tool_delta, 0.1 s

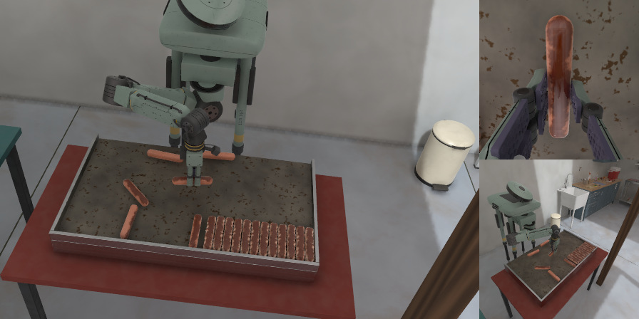R -52 1215 1210, 1 100 0, -9 0 100, 24. Base. Camera 1284, 6 68 73, 100 -9 0

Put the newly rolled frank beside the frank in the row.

R506484492500501480498 B500500500
